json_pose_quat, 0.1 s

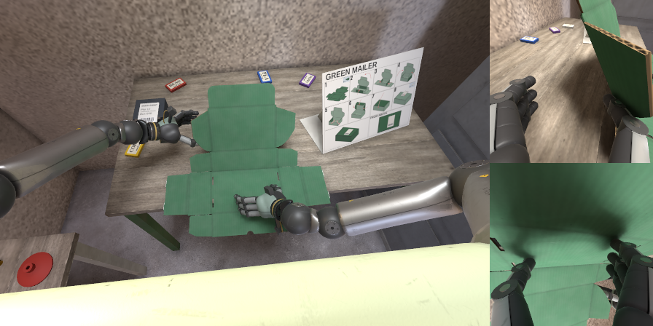R 425 -76 825, 61 32 -72, -39 92 8, 116, tips 0 -68 144, 23 67 146, 0 65 147, -23 65 147. L 669 107 900, 34 -83 -45, -93 -35 -4, 106, tips 0 61 146, 23 -63 147, 0 -63 147, -23 -63 147. Base. Head -6 58. Camera 119 -4 1540, 52 -5 -85, -10 -100 0
{"right": {"position": [0.425, -0.076, 0.825], "rotation": [0.358, -0.170, 0.911, 0.111], "gripper": 0.116, "thumb": [0.000, -0.068, 0.144], "index": [0.023, 0.067, 0.146], "middle": [0.000, 0.065, 0.147], "ring": [-0.023, 0.065, 0.147]}, "left": {"position": [0.669, 0.107, 0.900], "rotation": [0.284, 0.693, -0.492, 0.443], "gripper": 0.106, "thumb": [0.000, 0.061, 0.146], "index": [0.023, -0.063, 0.147], "middle": [0.000, -0.063, 0.147], "ring": [-0.023, -0.063, 0.147]}, "base": [0.000, 0.000, 0.000], "head": [-0.100, 1.018]}

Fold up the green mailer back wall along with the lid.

{"right": {"position": [0.423, -0.076, 0.812], "rotation": [0.348, -0.171, 0.913, 0.128], "gripper": 0.101, "thumb": [0.000, -0.059, 0.147], "index": [0.023, 0.062, 0.147]}, "left": {"position": [0.642, 0.082, 0.904], "rotation": [0.298, 0.632, -0.596, 0.396], "gripper": 0.112, "thumb": [0.000, 0.068, 0.144]}, "head": [-0.103, 1.018]}
